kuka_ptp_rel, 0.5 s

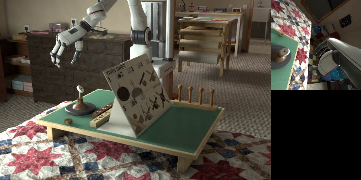R joints -1 21 94 -62 46 37, 735 -104 997, -3 -33 -94, 93 -36 9, 61, tips 21 26 176, 33 108 178, 9 108 178, -14 57 93, -30 55 84. Torso joints 470. Base. Camera 1986 886 1348, -86 -41 -30, -43 90 0

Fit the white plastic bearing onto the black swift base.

PTP_REL {A1 -5.79, A2 -0.07, A3 4.10, A4 -9.23, A5 -3.51, A6 -3.98}
GRIP(62.0)
SET_thumb({thumb_x 0.0, thumb_y -5.0, thumb_z -0.1})
SET_index({index_x -0.3, index_y 1.2, index_z 0.0})
SET_middle({middle_x -0.3, middle_y 1.3, middle_z 0.9})
SET_ring({ring_x 0.1, ring_y -0.5, ring_z 1.7})
SET_little({little_x -0.6, little_y 0.2, little_z 0.8})
